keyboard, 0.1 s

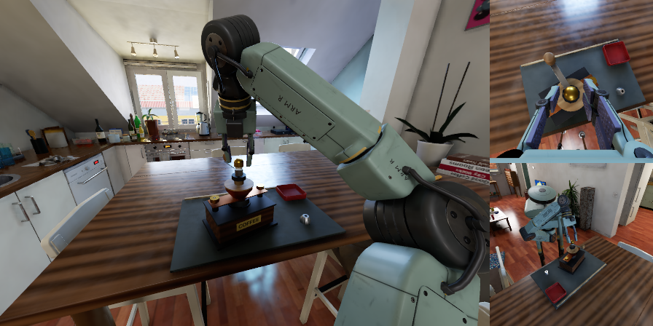R -16 124 419, 2 87 49, 100 0 -3, 41. Base. Head 13 19. Camera 352, 0 32 95, 100 0 0

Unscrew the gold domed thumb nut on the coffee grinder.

> x26
